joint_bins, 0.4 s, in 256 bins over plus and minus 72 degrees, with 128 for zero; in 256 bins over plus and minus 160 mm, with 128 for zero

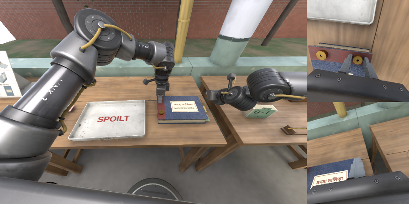R joints 109 47 -113 127 -52 -46 -29, 601 -258 123, 81 10 -57, 13 -99 1, 0. L joints 114 -8 -128 71 -57 35 82, 587 11 63, 0 0 -100, 100 2 0, 34. Torso joints 625. Base. Head 6 46. Camera 131 8 502, 69 7 -72, 10 -99 0

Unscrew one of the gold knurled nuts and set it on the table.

128 128 128 128 128 128 128 0 128 128 128 128 128 128 38 79 129 128 128 128 128 128
